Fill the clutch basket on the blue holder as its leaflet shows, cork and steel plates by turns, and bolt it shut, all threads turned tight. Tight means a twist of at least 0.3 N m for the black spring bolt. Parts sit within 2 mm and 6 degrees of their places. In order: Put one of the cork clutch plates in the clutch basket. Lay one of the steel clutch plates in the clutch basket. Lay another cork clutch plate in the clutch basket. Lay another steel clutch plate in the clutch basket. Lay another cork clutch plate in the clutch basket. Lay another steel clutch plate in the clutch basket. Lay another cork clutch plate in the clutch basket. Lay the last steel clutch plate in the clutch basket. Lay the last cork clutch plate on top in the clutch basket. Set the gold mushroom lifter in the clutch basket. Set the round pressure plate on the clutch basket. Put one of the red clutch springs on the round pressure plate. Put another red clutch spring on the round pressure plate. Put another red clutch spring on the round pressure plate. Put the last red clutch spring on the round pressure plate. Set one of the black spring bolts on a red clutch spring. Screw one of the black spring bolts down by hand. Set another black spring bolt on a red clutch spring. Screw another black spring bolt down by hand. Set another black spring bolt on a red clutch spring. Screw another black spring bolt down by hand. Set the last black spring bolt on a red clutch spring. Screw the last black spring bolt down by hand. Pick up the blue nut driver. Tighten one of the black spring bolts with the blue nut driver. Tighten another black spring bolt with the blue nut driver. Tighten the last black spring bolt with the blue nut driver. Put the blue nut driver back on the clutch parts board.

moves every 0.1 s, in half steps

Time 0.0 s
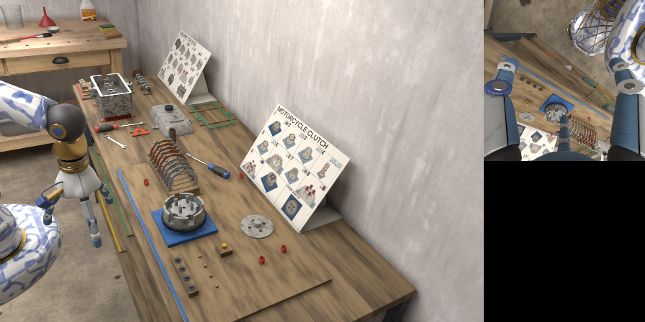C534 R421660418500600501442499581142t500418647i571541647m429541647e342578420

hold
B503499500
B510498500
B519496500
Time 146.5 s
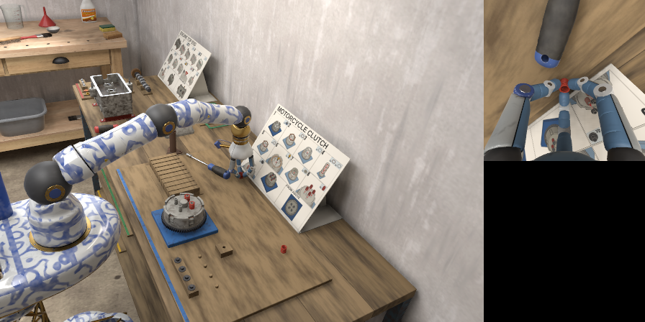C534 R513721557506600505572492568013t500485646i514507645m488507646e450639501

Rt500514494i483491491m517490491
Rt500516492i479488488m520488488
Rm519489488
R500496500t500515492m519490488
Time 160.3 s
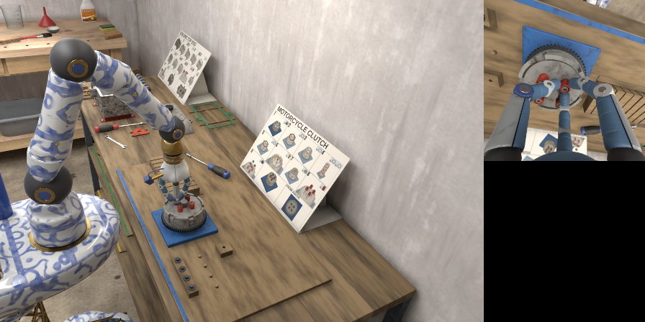C534 R461702491502600501477500597016t500484646i515508647m487508646e413581458

R500480500t500491501i508505500m491505500
R500464500500500502500t500486501i511507500m487507500
R500458500t500485500i512507500m487507500
R500462500500500502500t500490500
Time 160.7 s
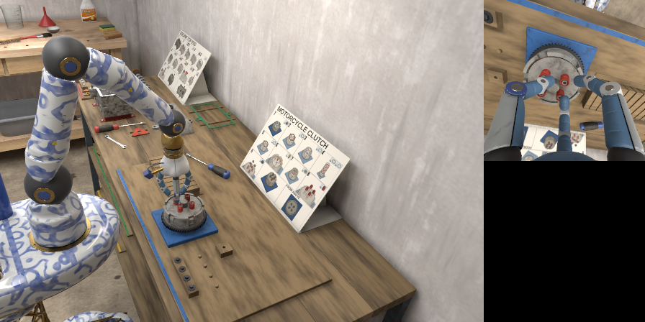C534 R461696491501600501477500597040t500472647i524514647m476514646e409580457

R500478500
Rm498501500
hold
hold
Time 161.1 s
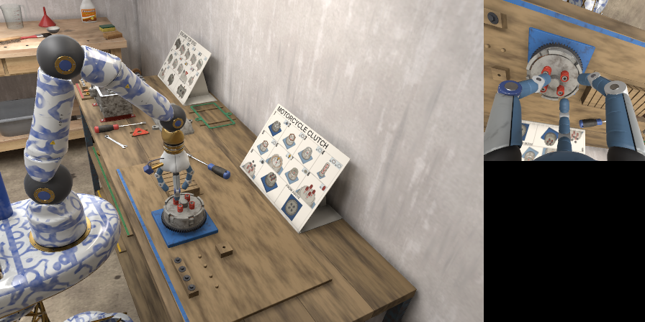C534 R460694491500600500477500597049t500467647i528516647m472516646e407579457

Ri501501500m499501500
Rt500493502i506504502m493504502
Rt500477504i520512504m480512504
Rt500462502i533519502m470517503
Rt500459498i533519499m464521499
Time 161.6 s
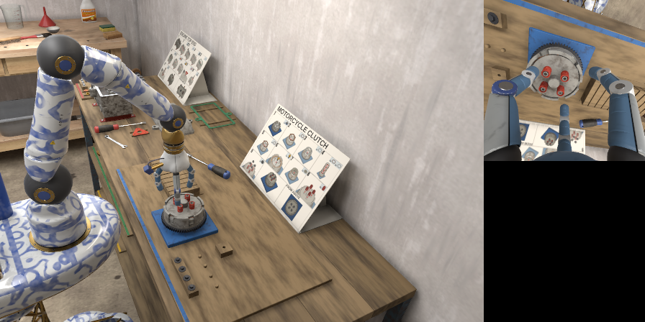C534 R461694491500600500477500597103t500439651i551530651m450529651e407580457

Rt500473496i526515496m473515496
Rt500486497
Rt500495499
Rm498501499
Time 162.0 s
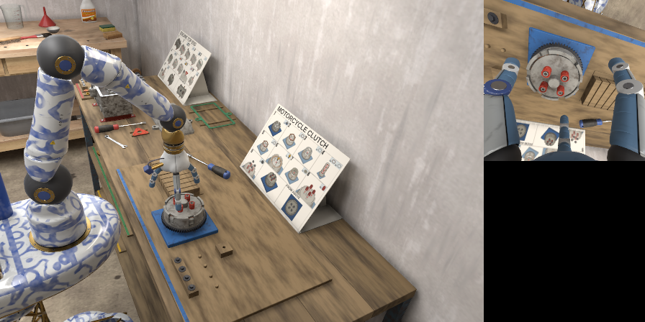C534 R461694491500600500477500597142t500418647i570541647m429541647e407580457

hold
R501500496t500506500i498499500m502499500
R504500476500508502500t500512500i493496500m507496500
R508500453500518502500i490494500m510494500
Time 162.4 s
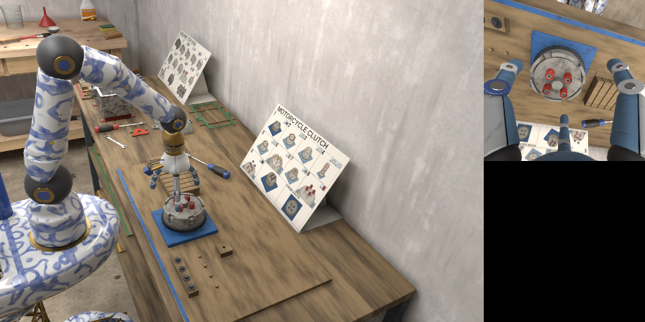C534 R461694489500600500479500598140t500424647i568539647m432539647e407579456

R511498426500528500500t500509499i491495499m510495499
R513498410500534500500t500506499i492495499m510495499
R515500403498538500500t500506500i491495500m510494500
R517502401498538500500t500505500i490494500m511494500
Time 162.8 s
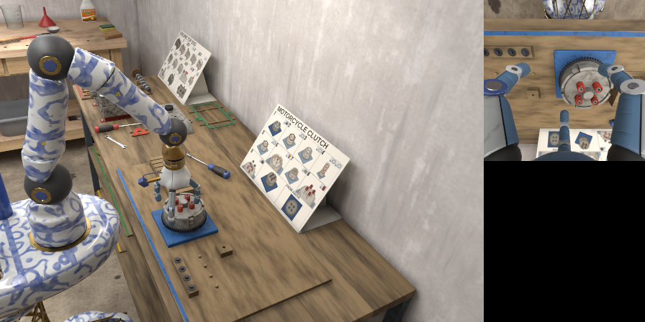C534 R464694469500600500506500600112t500435647i555532647m446531646e404579453

R517500401498538500500t500506500i490494500m511493500
R517502403498538500500t500507500i490494500m511494500
R515522411498538500500t500507500i490494500m511494500
R513546425500538500500t500508500i490494499m511494496
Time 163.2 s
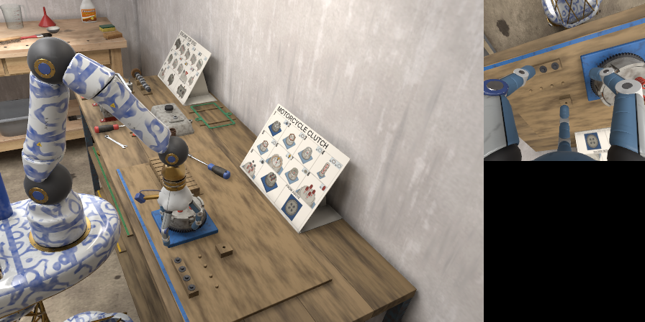C534 R467697450500600501533499594088t500443647i543525647m459524646e406579449

R508572453500534500500t500508500i490494495m510494493
R503586480498528500500t500509500i490494491m510494489
R499580496498522500500t500509500i489494487m511494489
R500562500498514500500t500511495i490494490m510494493
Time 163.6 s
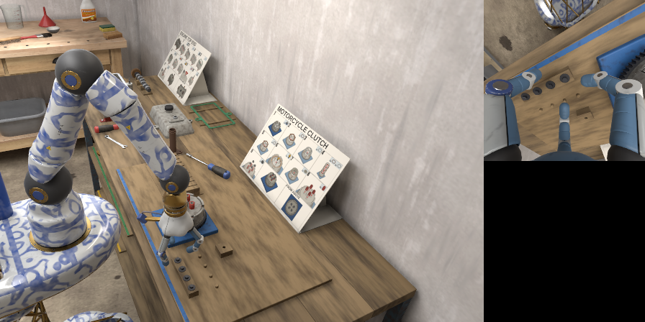C534 R468713445500600500551500586059t500453647i530517636m472516635e419583447

R500532500t500512491i490494494m509494496
R500510502500502500500t500512488i491495498m505497499
Rt500512490i495497499m505497499
Rt500510494i495498500m504498500
